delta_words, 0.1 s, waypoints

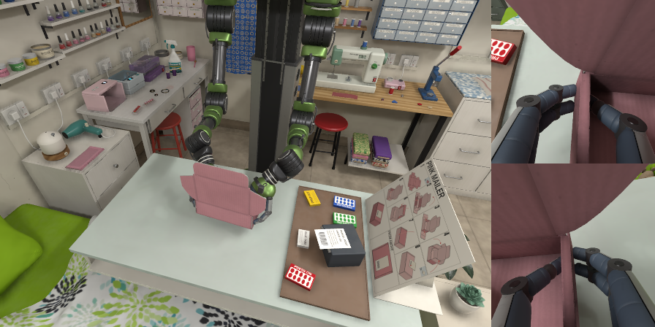R -161 766 706, -25 71 -66, -94 0 35, 4, tips 0 -15 142, 12 6 145, -12 6 143. L 46 766 630, -23 73 -64, -94 0 34, 3, tips 0 18 144, 12 -2 143, -12 -3 141. Base. Camera 1156, 1 63 78, 100 -2 0

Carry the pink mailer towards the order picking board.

R right 1 up 2 away 1 tipaway 0 close 4t500514495i500479489m500484491 L left 3 up 2 away 2 tipaway 0 close 3t500485495i500528479m500510495 B519551480
